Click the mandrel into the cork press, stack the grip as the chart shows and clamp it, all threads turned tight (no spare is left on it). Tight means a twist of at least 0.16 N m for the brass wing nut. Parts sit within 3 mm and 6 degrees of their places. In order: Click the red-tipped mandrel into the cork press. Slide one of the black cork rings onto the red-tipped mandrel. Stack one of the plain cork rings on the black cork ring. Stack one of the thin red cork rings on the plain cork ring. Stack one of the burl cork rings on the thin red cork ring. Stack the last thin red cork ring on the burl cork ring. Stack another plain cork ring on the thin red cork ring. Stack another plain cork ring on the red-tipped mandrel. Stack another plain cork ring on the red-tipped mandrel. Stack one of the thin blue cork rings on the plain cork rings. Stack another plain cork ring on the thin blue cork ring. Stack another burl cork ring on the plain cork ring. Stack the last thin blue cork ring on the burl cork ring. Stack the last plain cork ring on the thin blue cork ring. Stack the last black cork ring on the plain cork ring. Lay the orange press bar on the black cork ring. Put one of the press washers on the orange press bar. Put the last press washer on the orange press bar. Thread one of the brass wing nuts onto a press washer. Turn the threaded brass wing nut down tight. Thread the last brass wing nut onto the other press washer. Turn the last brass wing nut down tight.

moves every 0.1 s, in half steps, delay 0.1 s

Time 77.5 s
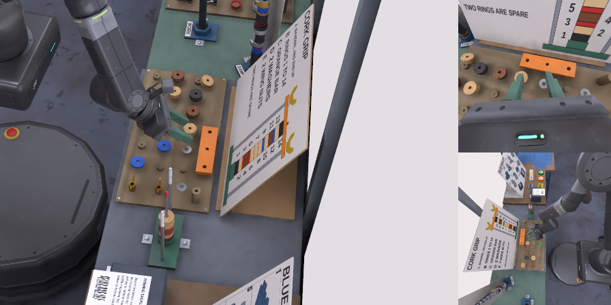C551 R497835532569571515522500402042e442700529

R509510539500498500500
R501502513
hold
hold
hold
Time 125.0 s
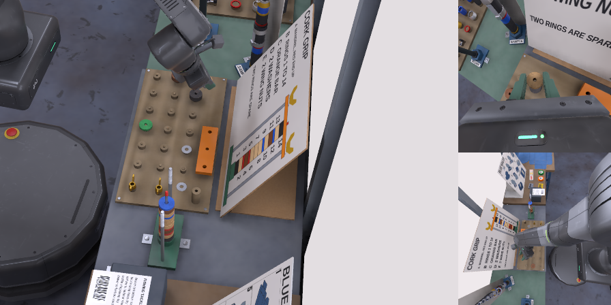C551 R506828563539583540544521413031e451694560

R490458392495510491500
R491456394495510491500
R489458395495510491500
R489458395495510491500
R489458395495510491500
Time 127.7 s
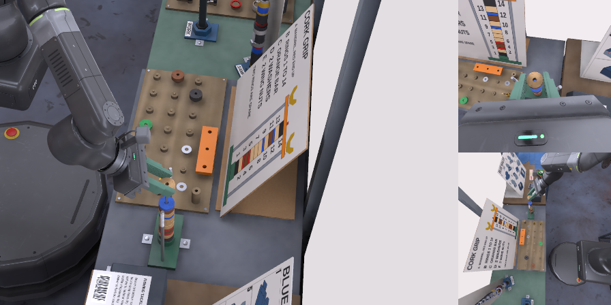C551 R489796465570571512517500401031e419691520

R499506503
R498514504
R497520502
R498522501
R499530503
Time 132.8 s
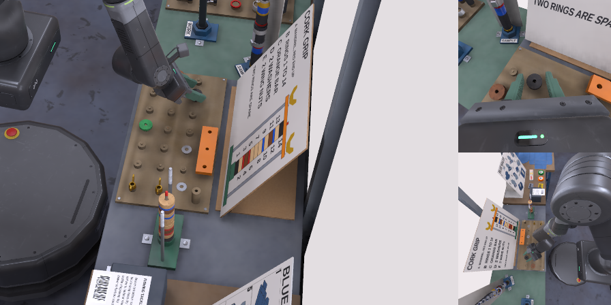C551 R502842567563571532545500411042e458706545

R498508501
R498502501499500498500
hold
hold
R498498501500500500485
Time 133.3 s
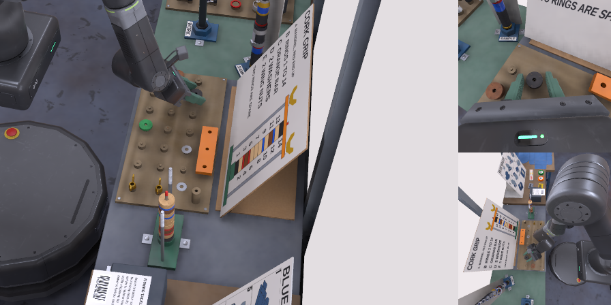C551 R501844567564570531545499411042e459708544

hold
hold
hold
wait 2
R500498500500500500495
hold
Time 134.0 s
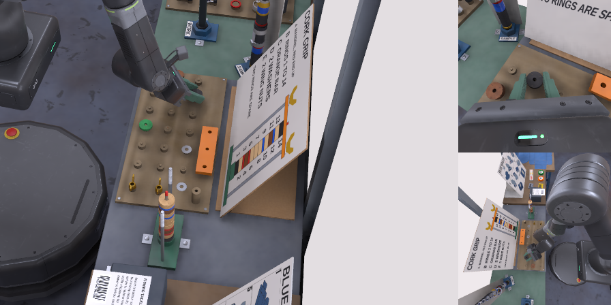C551 R501844567564570532545500411031e459708544

hold
R498488501
R498472497
R495448480500504500500
R490430459500508500500
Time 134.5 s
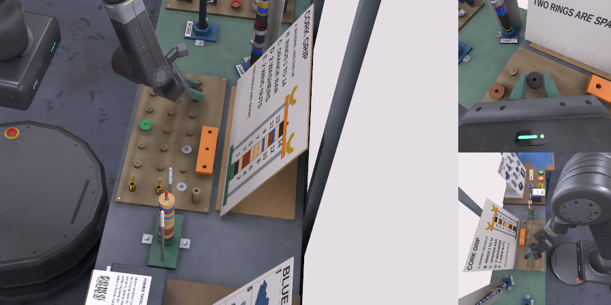C551 R501840566564570531544500410031e457705545

R484432433498508501500
R482442411498508501500
R482450399500508500500
R479454398500508500500
R479456398498508501500
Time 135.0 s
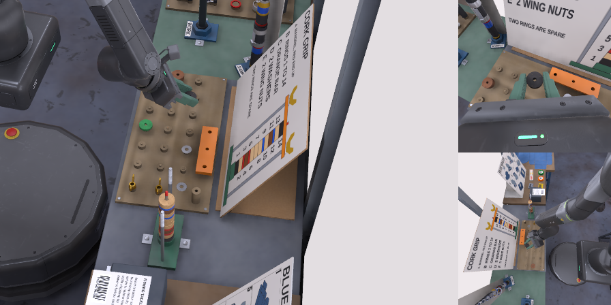C551 R497824545566570527538500407031e441691542

R481456397498508501500
R481456397500508500500
R479456398500508500500
R481456400498508501500
R481456400498510501500
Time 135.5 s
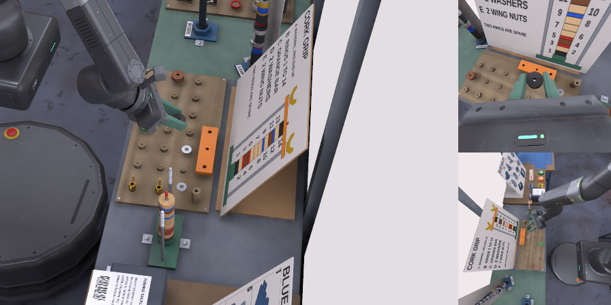C551 R492812517567571522531500405031e427686536

R482456399500510500500
R479454398499508498500
R479456398499508498500
R484458398500508500500
R493466397500508500500
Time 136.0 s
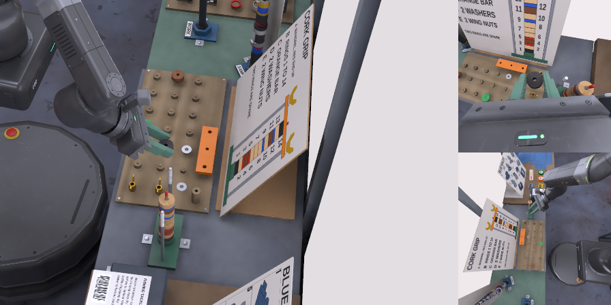C551 R487800489569571517523500403031e418684531

R502474397500508500500
R511488408499508498500
R519500426497506499500
R515504459
R505500488500502500500
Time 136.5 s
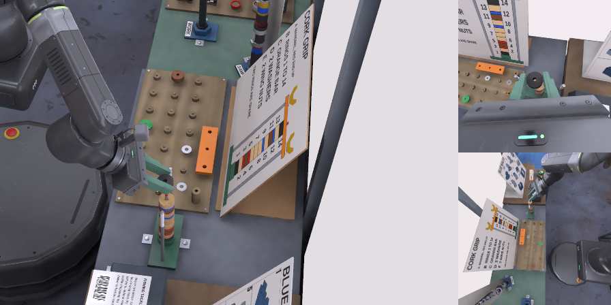C551 R489797465569571513518500402031e418690521

hold
hold
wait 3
R499498505
hold
R499498503
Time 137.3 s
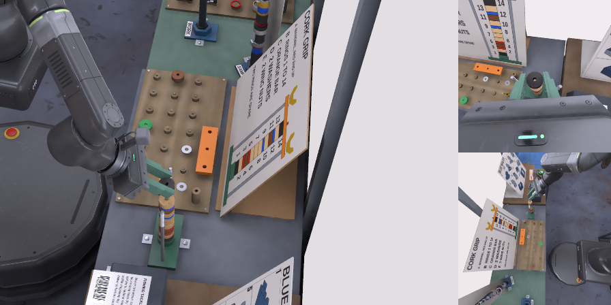C551 R489797465570571512517500402031e419691520

hold
hold
R498508501
R498516501497500499500
R498520501
R498520501
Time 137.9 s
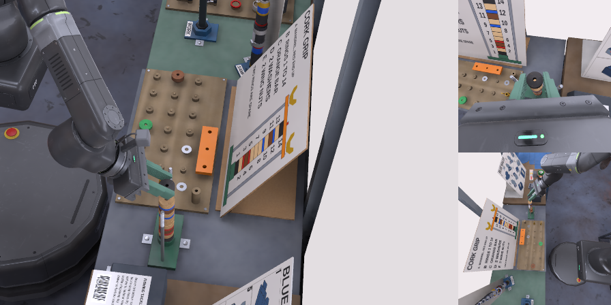C551 R489799465570571512517500402031e419692519

R498524501
R498524501
R499520503
R499516503500502500511
R499510503
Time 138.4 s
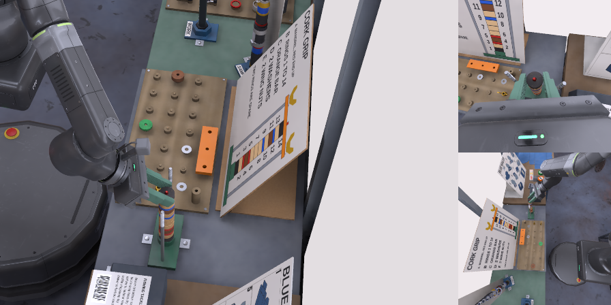C551 R489805464570571512517499402031e421695516

hold
hold
hold
hold
R481496500
R461496497498496501500
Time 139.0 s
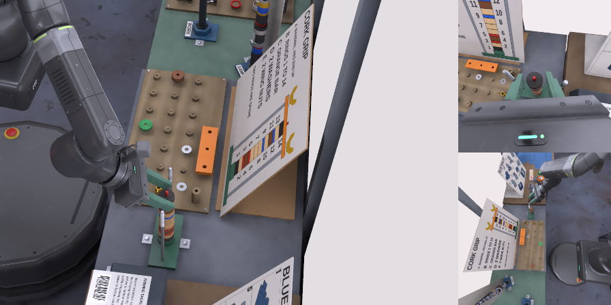C551 R489807464570571511517499401042e421695516

R438504509486486508503
R430518527474474515500
R451530559468466521500
R481542586468464524500
R502548598469462525500
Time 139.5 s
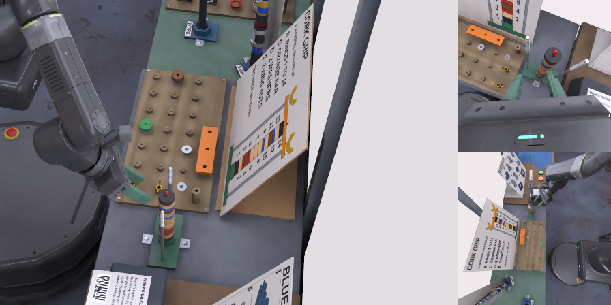C551 R476811472559580510537485408045e418691519

R514548599470460524500
R524544592473458525500
R534542589475458524500
R547540584478458525500
R557538578480458526500
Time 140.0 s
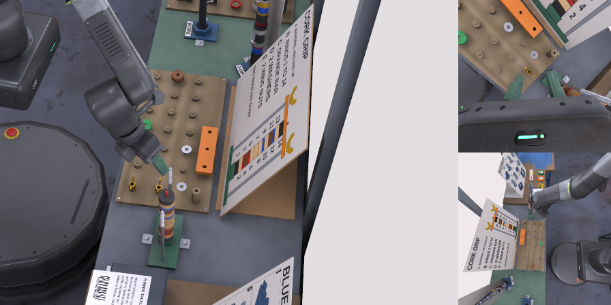C551 R482824497536593506572476435045e431689533

R564536574482458525500
R565534571486456524500
R567534570489456525500
R565534566489458525500
R558528559492462521500
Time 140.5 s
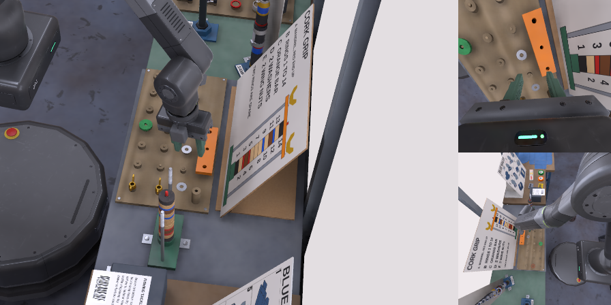C551 R500834516511599502595490472045e451698547

R546522547496468516500
R525512527498482508500
R508504509499494503500
R498498501
hold
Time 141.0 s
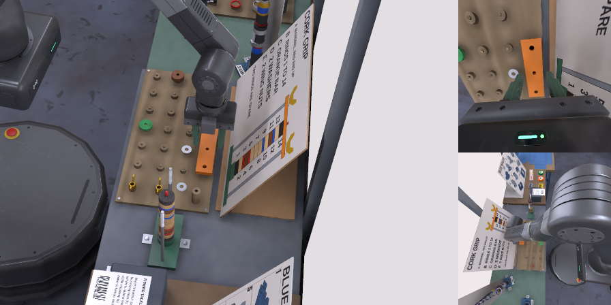C551 R508838524500600500600500491045e461705555

hold
hold
R499498498
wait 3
R497512499
R497526499
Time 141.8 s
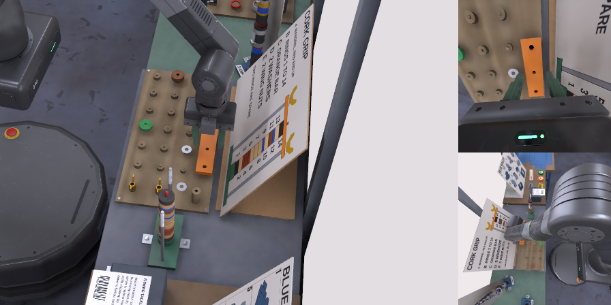C551 R508838524500600500600500491045e461706554

R497530499
R498524501
R498514501
R498508501
hold
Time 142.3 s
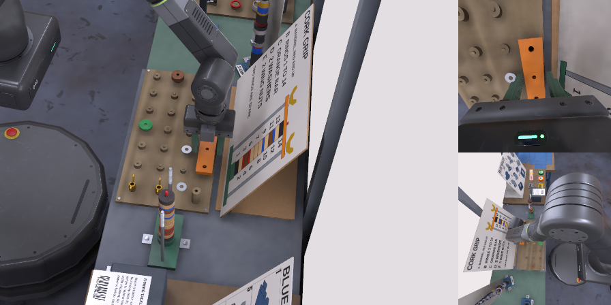C551 R508844523500600500600500491045e464710553

hold
R498498501500498500460
R498498501500498500460
R498498501500500500460
hold
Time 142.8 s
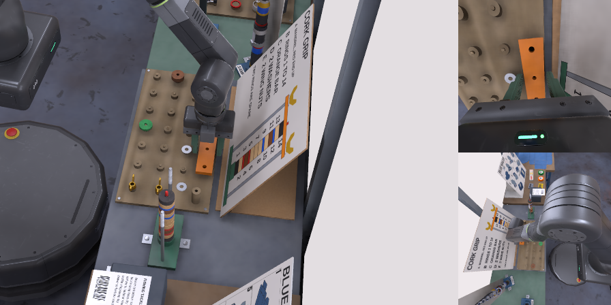C551 R508845523500600500600500491045e464710553

R498498501500500500462
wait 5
R498486501
R499472498
R496448489
R495426475
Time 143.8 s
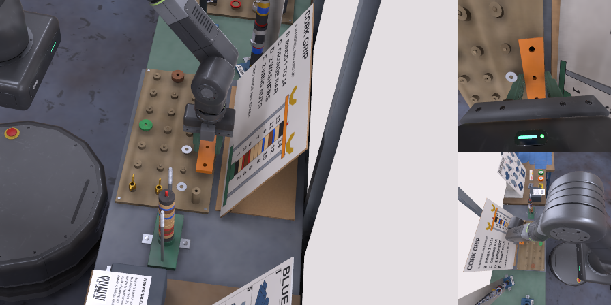C551 R508842523500600500600500491038e463708554

R489420453
R486426436
R483434424
R484436421
R483438420
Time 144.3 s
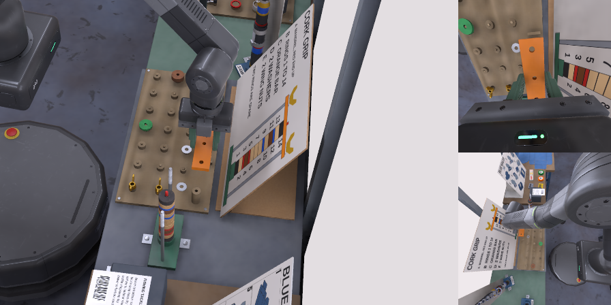C551 R505824510500600500600500491038e453699549

R483438420
R483440420
R483440420
R483438420
R478440420
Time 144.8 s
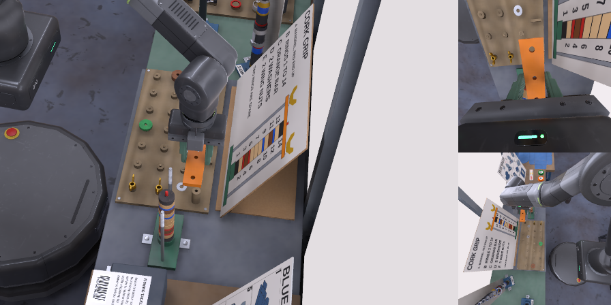C551 R501808488500600501600500491038e445696540

R467450420
R457460423
R450478439
R451494457
R469500479
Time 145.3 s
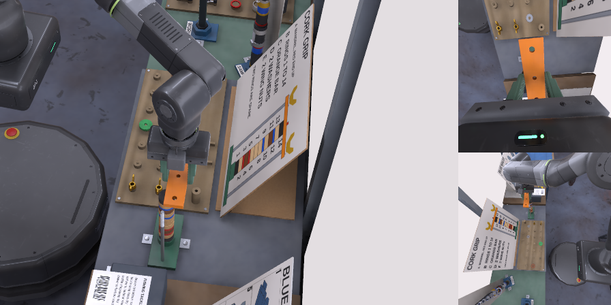C551 R492797467500600501600500491038e439696531

hold
R498498504
hold
hold
hold
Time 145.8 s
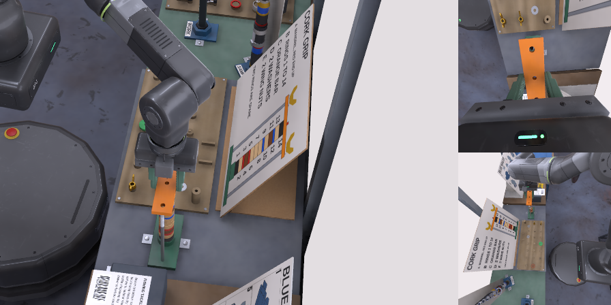C551 R488797464500600500600500491038e437696529

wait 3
R498504504
R497512502497500499500
R498514501
R499512503
R499514503
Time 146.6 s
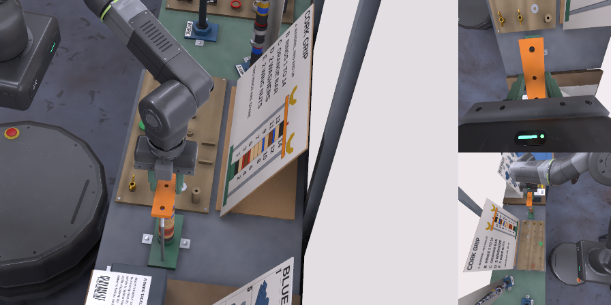C551 R488800464500600499600500491038e438696529

R499518503
R499518503
R499516503
R497508502
hold
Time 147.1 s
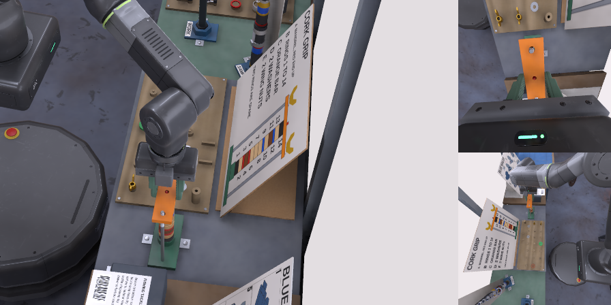C551 R488805464500600499600500491038e439698528

hold
R499496503
R499498503500500500510
hold
hold
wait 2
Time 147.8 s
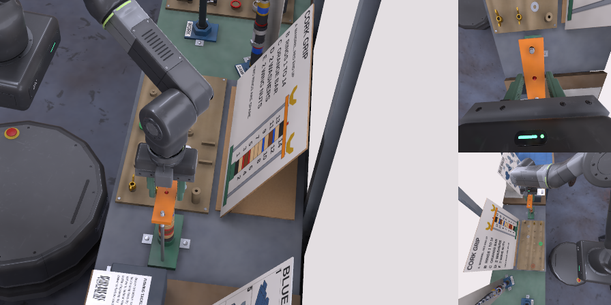C551 R488805464500600499600500491048e439698528

hold
R498480501
R500464507500500500484
R502456536
R506460566
R510470587
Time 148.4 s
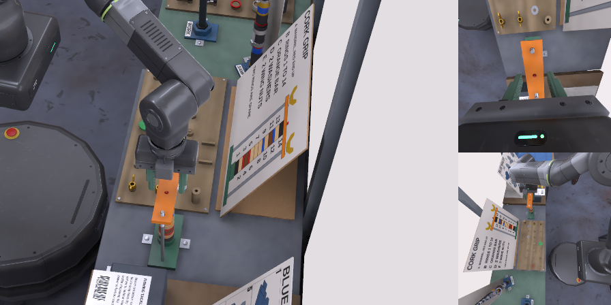C551 R488799467500600499600500491048e437695531

R512490595
R512518591
R510544584
R508562577
R507572570
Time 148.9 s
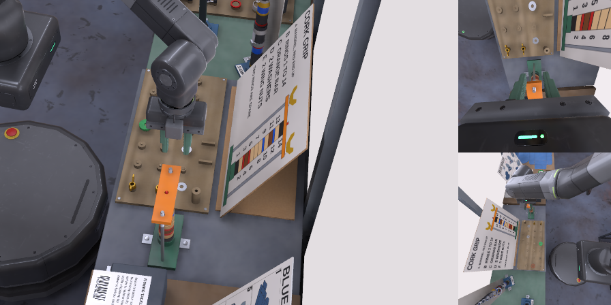C551 R491800490500600499600500491032e437688543

R507574568
R507574568
R506574566
R506574566
R508574565
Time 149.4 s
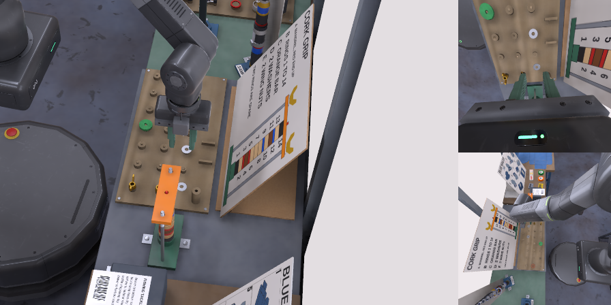C551 R494820508500600499600500491032e446693548

R508572565
R506564557502500499500
R504550546
R502528527
hold
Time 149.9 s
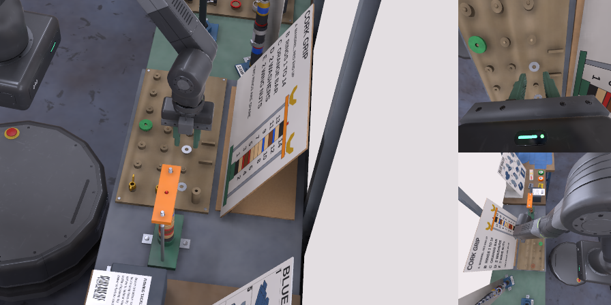C551 R496839523500600500600500491032e457701553

hold
hold
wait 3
R499500498
hold
hold
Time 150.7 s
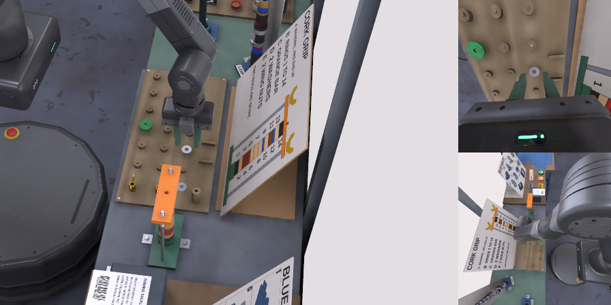C551 R496840524500600500600500491032e458702554

hold
R498512504
R498524504
R497524502
R498518501
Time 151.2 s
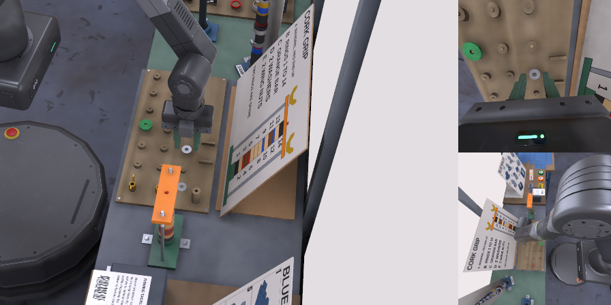C551 R496843524500600500600500491032e459704553

R498512501
R500506500
hold
hold
R498498501500502500488
hold
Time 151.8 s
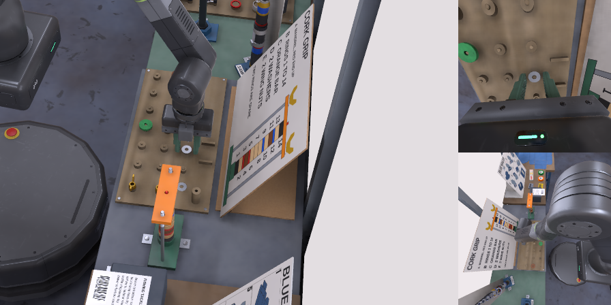C551 R496846524500600500600500491032e461706553

hold
hold
hold
hold
R498488501
R497472499
